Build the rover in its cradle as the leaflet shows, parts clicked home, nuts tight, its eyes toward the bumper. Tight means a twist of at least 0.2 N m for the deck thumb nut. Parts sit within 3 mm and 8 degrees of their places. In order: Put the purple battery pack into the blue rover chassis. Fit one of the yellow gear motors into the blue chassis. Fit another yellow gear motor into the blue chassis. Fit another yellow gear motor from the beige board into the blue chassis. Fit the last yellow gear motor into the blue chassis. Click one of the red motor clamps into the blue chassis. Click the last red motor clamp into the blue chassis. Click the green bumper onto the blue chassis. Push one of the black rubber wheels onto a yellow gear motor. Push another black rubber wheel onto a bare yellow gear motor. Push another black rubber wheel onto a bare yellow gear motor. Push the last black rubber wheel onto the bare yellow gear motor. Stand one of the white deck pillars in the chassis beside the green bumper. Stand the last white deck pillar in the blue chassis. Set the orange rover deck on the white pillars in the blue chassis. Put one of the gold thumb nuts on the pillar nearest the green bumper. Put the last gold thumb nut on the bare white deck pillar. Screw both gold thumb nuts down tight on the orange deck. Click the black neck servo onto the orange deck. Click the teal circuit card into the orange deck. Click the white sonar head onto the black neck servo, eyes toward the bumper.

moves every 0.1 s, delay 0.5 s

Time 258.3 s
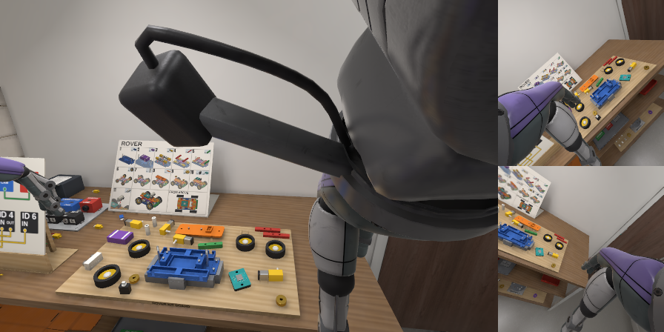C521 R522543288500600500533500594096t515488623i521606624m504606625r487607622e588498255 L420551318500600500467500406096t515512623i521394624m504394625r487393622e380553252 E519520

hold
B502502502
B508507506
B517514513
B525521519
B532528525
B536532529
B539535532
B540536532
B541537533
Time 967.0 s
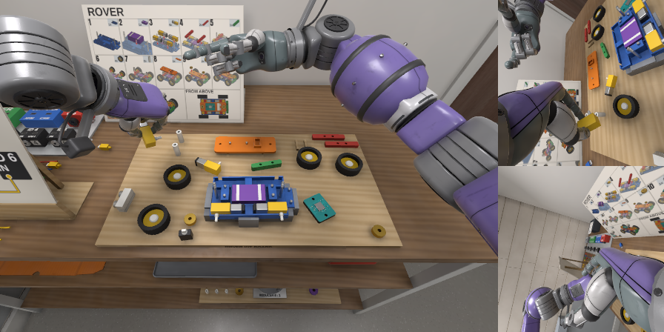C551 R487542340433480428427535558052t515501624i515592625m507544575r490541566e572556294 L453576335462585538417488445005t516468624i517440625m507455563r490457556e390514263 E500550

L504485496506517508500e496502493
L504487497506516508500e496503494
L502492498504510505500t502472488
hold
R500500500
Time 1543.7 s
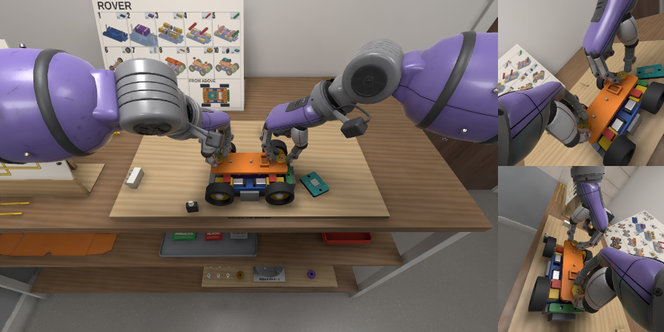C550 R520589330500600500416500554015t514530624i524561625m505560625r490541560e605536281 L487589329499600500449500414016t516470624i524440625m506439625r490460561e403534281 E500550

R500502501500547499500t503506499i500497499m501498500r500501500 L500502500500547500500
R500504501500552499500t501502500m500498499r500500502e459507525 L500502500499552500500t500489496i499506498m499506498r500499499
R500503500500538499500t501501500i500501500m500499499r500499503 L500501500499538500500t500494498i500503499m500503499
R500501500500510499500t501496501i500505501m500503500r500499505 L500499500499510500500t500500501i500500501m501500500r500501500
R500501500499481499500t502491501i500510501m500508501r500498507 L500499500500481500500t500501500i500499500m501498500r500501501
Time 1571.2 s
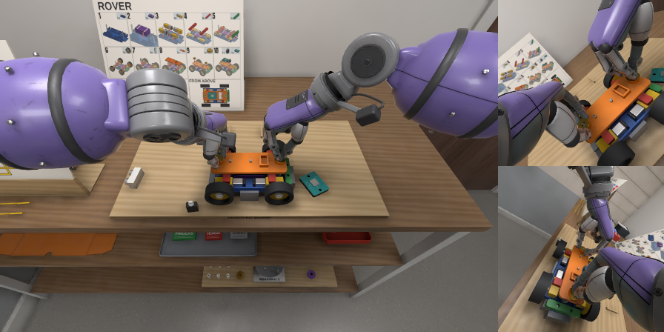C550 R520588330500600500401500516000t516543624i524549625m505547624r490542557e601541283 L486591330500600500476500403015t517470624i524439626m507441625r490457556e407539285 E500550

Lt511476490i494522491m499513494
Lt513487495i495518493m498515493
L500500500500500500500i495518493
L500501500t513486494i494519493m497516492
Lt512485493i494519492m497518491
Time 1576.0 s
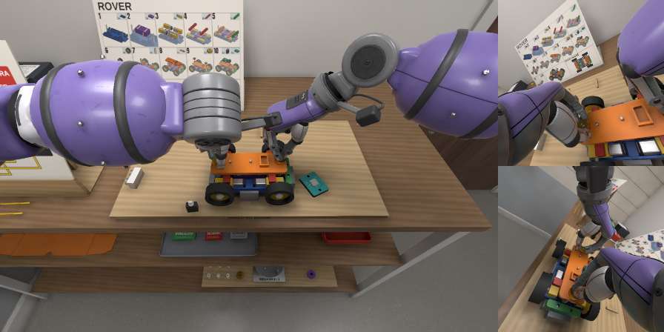C550 R520589330500600500401500516000t515543624i524549625m505547624r490542557e601541283 L487591329500600500532500405016t517470624i524440625m506440625r490458556e420542292 E500550

L499501502500504500500
L499501502499504500500t497468486m500514493
L499501502500503500500
L499501502500503500500
L498501502500506500500t496468486
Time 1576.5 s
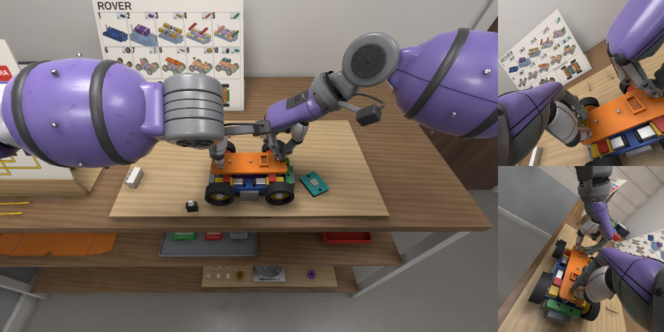C550 R520588330500600500401500516000t516543624i524549625m505547624r490542557e601541283 L487591329500600501515501401014t519469624i524441625m505440625r490457555e416540290 E500550

L498501502500508500500
L498501502500509500500
L498501502500510500500t494468486i497515494m501515493
L498501502500510500500
L498501502499509500500
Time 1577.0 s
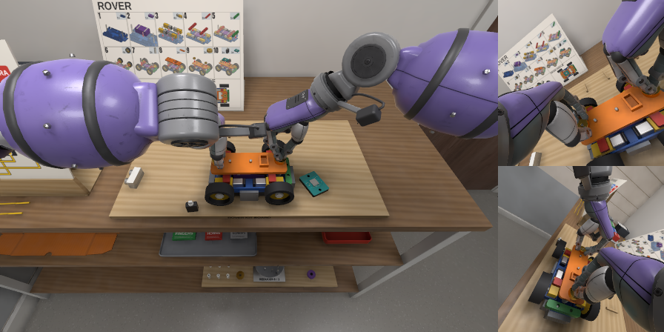C550 R520588330500600500401500516000t516543624i524549625m505547624r490542557e601541283 L487591329500600500507500400014t519469624i524441625m504440625r490457555e414540289 E500550

L498501502499507500500t492469486
L498501502500505500500
L498501502500504500500t490469486
L498501502500504500500
L499501501500500500500
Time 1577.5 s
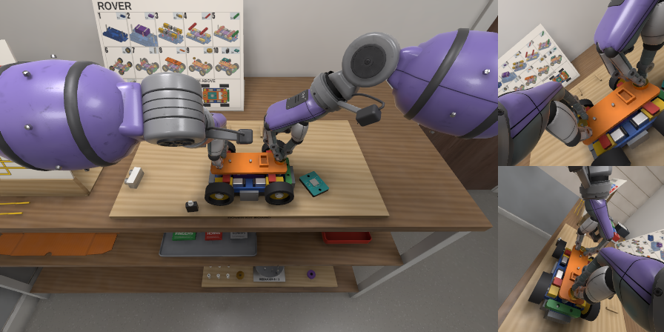C550 R520588330500600500401500516000t516543624i524549625m505547624r490542557e601541283 L487591329500600500491500400013t520469624i524441625m505440625r490457555e410540287 E500550

Lt488469485
hold
hold
L499501502
Lt493474489i497512495m501513493
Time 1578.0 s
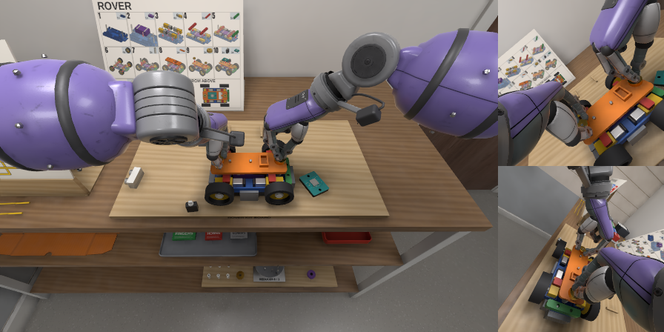C550 R520588330500600500401500516000t516543624i524549625m505547624r490542557e601541283 L487591329500600501485501401013t520469624i524441625m505440625r490457555e409540286 E500550

R498507499499506500500 L500498502499507500500t503490497i499505498m501505498
R498500498499515500500 L500495502499515500500t508500500i500500499m500499500
R498498498500527499500t501510496i499498499m500501499r500500501 L500491502499520500500t506500500i500499500
R499498499500537499500t500494500i501509501m501512501r500499505 L500488500500522500500t503500500i500499500m499498500
R500499499500540500500t500483501i500516500m501516501r501497507 L500492499500530500500t501501500i500498500m499497500
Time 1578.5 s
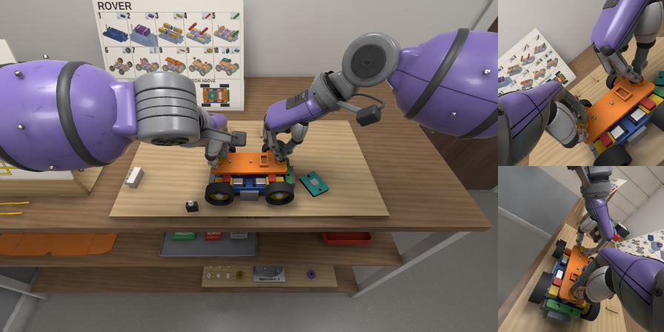C550 R520588330500600500401500516000t516543624i524549625m505547624r490542557e601541283 L487591329500600501487501401015t512470623i524441625m505440625r490457555e410540286 E500550

R500500500501539501500t499481501i500515500m501517501r501498507 L500498499499541500500t498503500i500496500m501496500r500502506e486487489
R500500501501536500500i499512500m500512501r500499505 L500501500499545500500t496496500i499504500m502504500r500503511e492484494
R500500501500534500500 L500500501500544499500t496496500i499504500m502504500
R500500501500532500500t500498500i500502500 L500501500500541499500
R499500500501520500500 L500500500500525499500t500497500i500504500m500505500e502501502
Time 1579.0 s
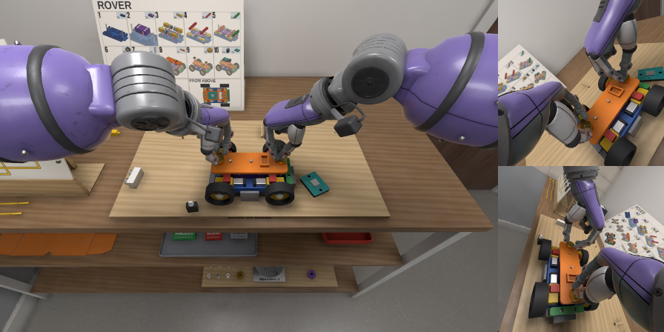C550 R519588329501600499421501561002t515540623i524557626m506557624r490541561e604539281 L487587329500600500452500412018t519471624i524438625m504438625r490457555e404537282 E500550

L500501500499511499500t500497500
Li500504500m500505500
L500501499500500499500t500497500i500504500m500505500
L499503500500500496500t500497500i500504500m500505500
L498505500500500492500t500497500i500504500m500504500
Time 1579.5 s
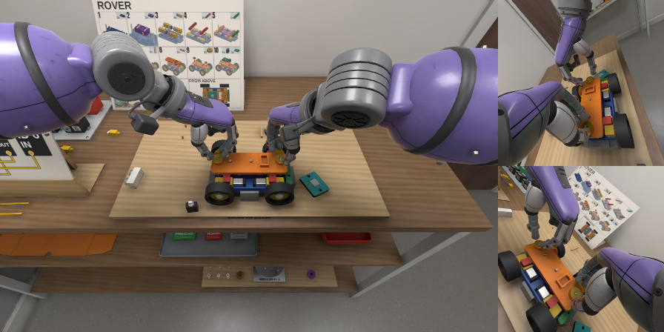C551 R519587329500600500465500594028t515525624i524568625m506568625r490540566e601541284 L487587329500600500407500463012t515468624i524441625m506441625r490460566e403533281 E500550

L498507500500500493500t500497501i500504500
R500501500 L499509499t500497501
R501506501 L501512500t500496500
R501510501499500500500 L501515500t500495500
R501508501 L501516500t500491497i499504498m499504498r500500499
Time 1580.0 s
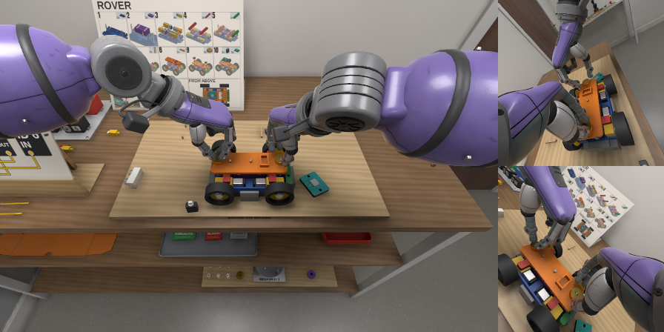C550 R519588329500600500466500594028t515525624i524568625m506569625r490540566e600541284 L487588329504600500406504465002t515464624i524447625m506448625r490460566e402534280 E500550

Lt502479492i497509496m499509495r500500497
Lt503468484i496514493m498514492
Lt504465482i496514493m499513492r500500497
Lt504466482i497515493r500500497
Lt504467482i500515493m498509494r500500497
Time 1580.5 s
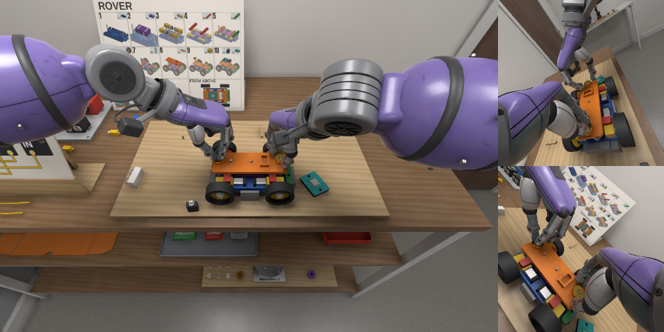C550 R520590330501600500466501594028t515525624i524568625m506569625r490540566e600542284 L487588330509600501407509465000t516462625i524450625m506450625r490460566e401537279 E500550

R501501503 Lt504468482i498514493r500500497
R501501504 Li497512493r500499497
Lt503470482m498508494r500499497
R501501502 Lt502471483i496511494m497507495r500499497
Lt502472483i496511494r500499498
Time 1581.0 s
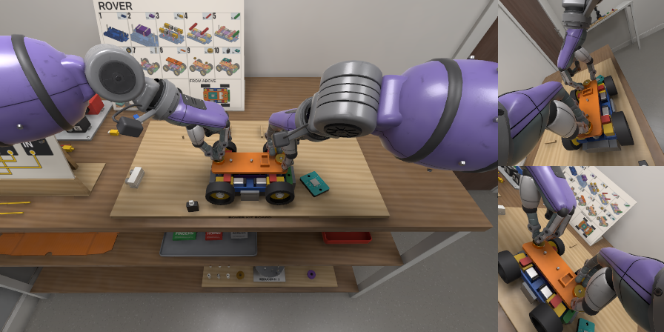C550 R520590330501600500466501594028t515525624i524568625m506569625r490540566e601542284 L487588330509600500407508465000t515459624i522452625m505456622r490460561e401537279 E500550

hold
Lt502472484r500499499
Lt502471485r500499499
Li494511495m498507495
Lt503471485
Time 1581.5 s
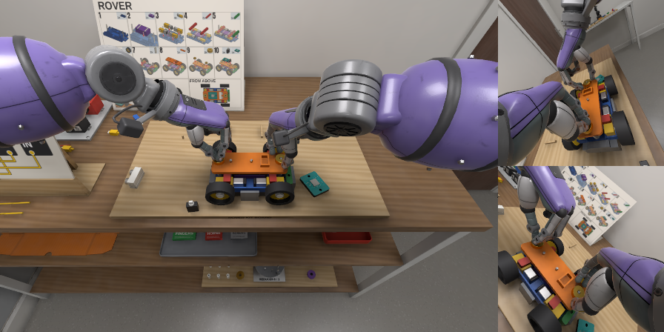C550 R520590330501600500466501594028t515525624i524568625m506569625r490540566e601542284 L487589330509600500407509465000t517457622i526453624m506456621r490458557e401537279 E500550

hold
Lt503471485
Lt503471485m499508496
R500502501 Li494511495
R501503501 Lt503471485m499508495
R501504501500500501500t500505500i500495500m500495500 L500512500
Li497514493
Rt500505500i500494500m500495500
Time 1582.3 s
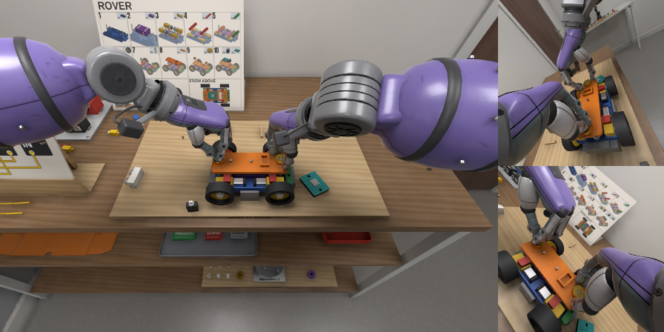C550 R520590330501600500466501594028t515525624i524568625m506569625r490540566e601542284 L487589330509600500407509465000t516456622i526454624m506457621r490457556e401537279 E500550

Rt500499500i500494500m500495500
Ri500494500m500495500 Li496513493
Ri500498500m500497500 L499513499
Rt501515496i499494497m500495497r500500499
Rt503528490i497489495m500489494r500500497
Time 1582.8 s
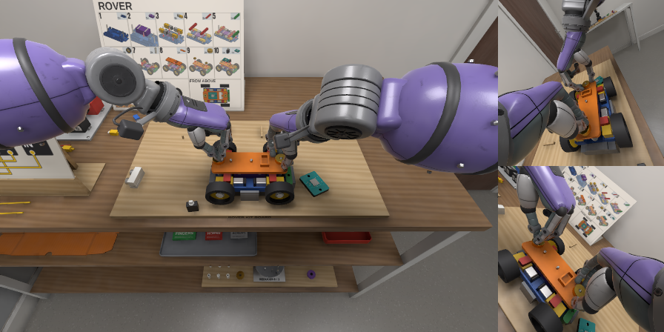C550 R520591330500600500466500594021t515528624i524564626m506564626r490540566e601543284 L487589329510599500407510465000t515453622i522452625m505457621r490457556e401537279 E500550

Rt504536485i497483493m499484492
Rr500500497
Rt504533486m499484492r500500497
hold
Rr500500497
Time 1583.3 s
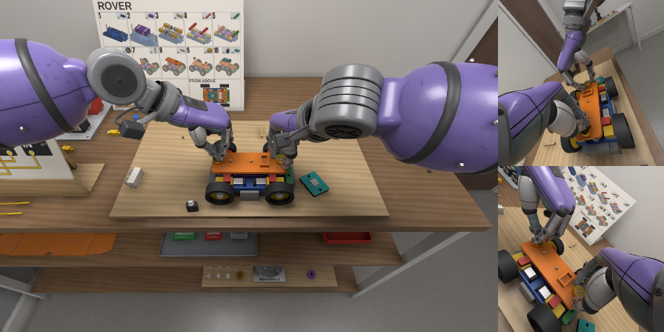C550 R520591330500600500466500594017t515529624i524560625m506561625r490540566e601543284 L488589330510599501407510465000t515453622i522454624m505456621r490457556e401537279 E500550

hold
Rr500501497
hold
hold
R498500502t505533485r500501498
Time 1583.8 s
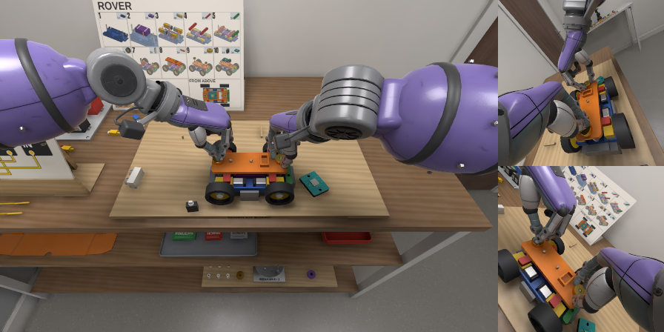C550 R520591330500600500466500594014t515531624i525559625m506561625r490540560e601543284 L488589330510599501407510465000t515453622i522454624m505456621r490457556e401537279 E500550

hold
hold
R499500501500505500500r500502499e497497503
R499500501500510500500
R499500502500512500500
R499500502500512500500
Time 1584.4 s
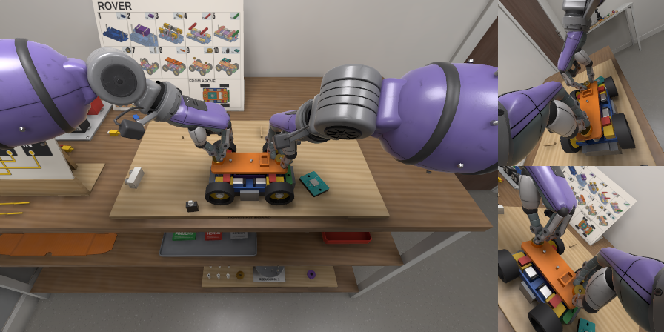C550 R520591330500600500466500594014t515530624i525558625m506561625r490542556e600543284 L487589330510599501407510465000t515453622i522454624m505456621r490457556e401537279 E500550

R499500502500512500500
R499500502500512500500t508533486
R499500502500512500500
R500500502500511500500t510533485i495485493
R500500502500510500500
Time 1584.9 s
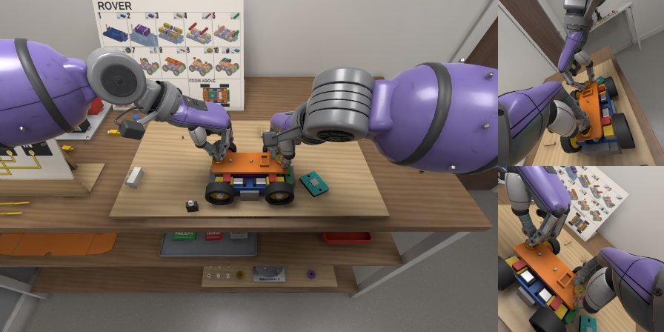C550 R520591330500600500478500598014t513531624i525558625m506561625r490544555e599543285 L488589330510599501407510465000t515453622i522454624m505456621r490457556e401537279 E500550

R500500502500510500500
R500500502500510500500
R500500501500510500500e490498506
R500500501500507499500
R500500502500505499500
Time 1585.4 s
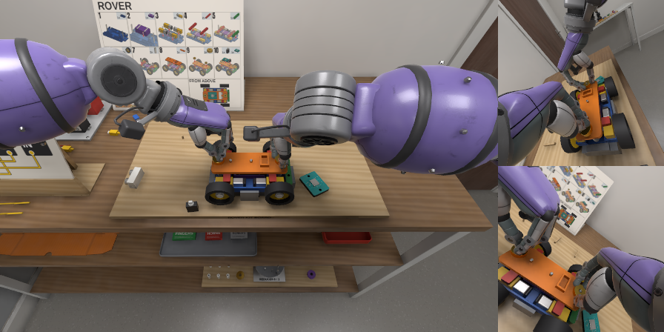C550 R520591330500600500498500600014t513531624i524559625m506562625r490544555e595544288 L488589330510599501407510465000t515453622i522454624m505456621r490457556e401537279 E500550

R500500502500504500500
R500500501500504500500
R500500501500503500500
R500500502499503500500t510533485i497483493
R500500502499504500500
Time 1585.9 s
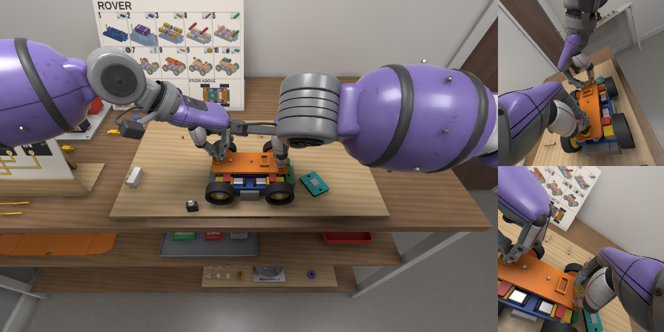C550 R520591330500600500514500599015t513531624i523559625m506562625r490544555e591544290 L488589329510599500407510465000t515453622i522454624m505456621r490457556e401537279 E500550

R500500501500504500500
R500500501500504500500
R500500501500504500500
R500500501500504500500
R500500501500504500500
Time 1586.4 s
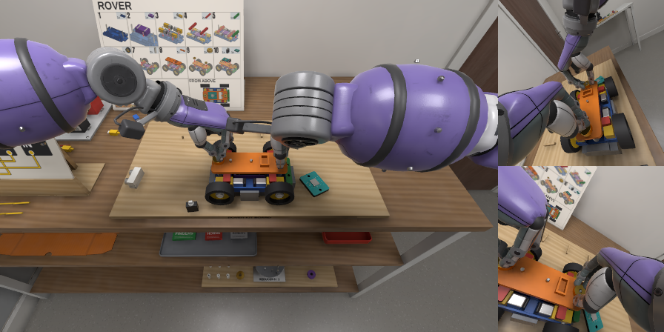C550 R520591330500600500520500598015t513531624i524559625m506562625r490544555e589545291 L488589329510599501407510465000t515453622i522454624m505456621r490457556e401537279 E500550

R500500502500506500500
R500500502499508500500
R500500501499510500500
R500501501500510500500
R500501501500510500500t511533485m500483491e490496505
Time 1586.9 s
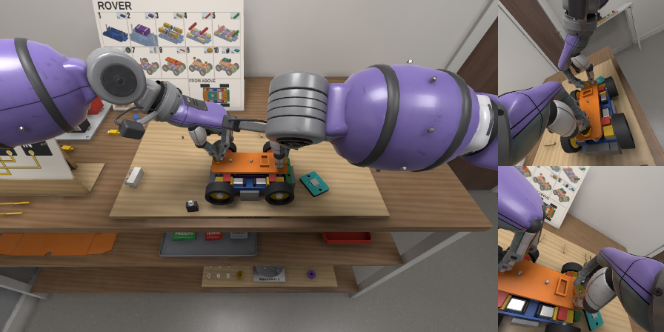C550 R520591330500600500526500597015t513531624i524559625m506562625r490544555e588545292 L488589329510599500407510465000t515453622i522454624m505456621r490457556e401537279 E500550

R500500501500510500500
R500500501499510500500e492493505
R500500501499510500500
R500501501500510499500e491494505
R500500501500510499500e491493505
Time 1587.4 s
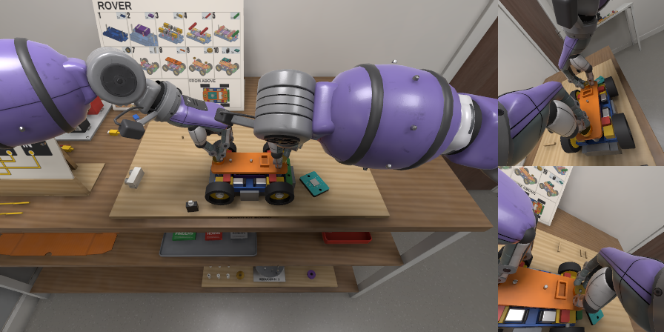C550 R520591330500600500540500591015t513531624i524559625m506562625r490544555e584546293 L488589330510599501407510465000t515453622i522454624m505456621r490457556e401537279 E500550

R500500501500508500500
R500501501499506500500t510533485m498481490
R501500500499504500500t502528487m498480490e497497502
R500500498499503500500t492513494i498487495m498484493e497495502
R499500497500503500500t492513494e498498501
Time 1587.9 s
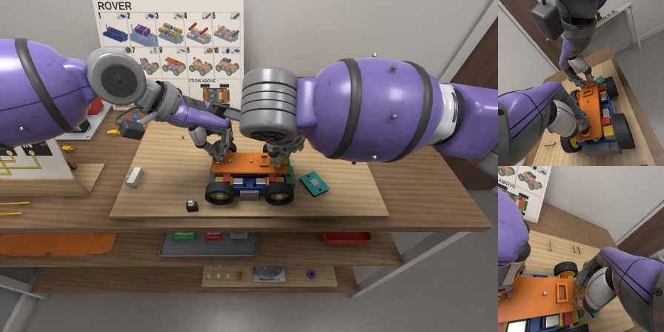C550 R520591330500600500555500583015t515531624i524559625m508563625r490544555e580543296 L488589330510599501407510465000t515453622i522454624m505456621r490457556e401537279 E500550

R499500497500503500500i498486494m497484493e497498501
R499500497499505500500t492515493i497485494m498483493e495497502
R499500497499507500500i497484493m498483492
R499501497499505500500t492516492m496482491e495497502
Ri496483493m495481491
